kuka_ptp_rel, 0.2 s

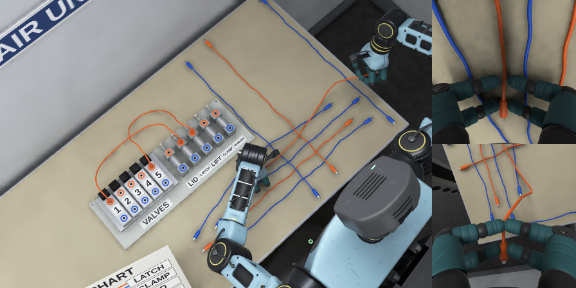R joints 62 108 -75 111 112 -78 26, 310 -452 192, -4 31 -95, 89 -42 -17, 0, tips 19 -6 108, 19 7 109, -19 11 108, -19 -11 108. L joints 44 4 -75 76 43 -87 47, 404 -49 -8, 0 -2 -100, -94 33 0, 8, tips 19 12 109, 19 -13 109, -19 -13 108, -19 12 108. Torso joints 811. Base. Camera 126 345 1703, 24 -22 -94, -76 -65 -4

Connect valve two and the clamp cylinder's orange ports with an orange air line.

R: PTP_REL {A1 -0.02, A2 -0.15, A3 0.02, A4 -0.16, A5 -0.02, A6 -0.05, A7 0.00}
L: PTP_REL {A1 0.04, A2 -0.09, A3 0.02, A4 -0.21, A5 0.04, A6 0.04, A7 -0.09}
L: GRIP(0.0)
L: SET_thumb({thumb_x 0.0, thumb_y -2.9, thumb_z -0.7})
L: SET_index({index_x 0.0, index_y 2.5, index_z -0.8})
L: SET_middle({middle_x 0.0, middle_y -1.3, middle_z -0.2})
L: SET_ring({ring_x 0.0, ring_y 1.1, ring_z -0.2})
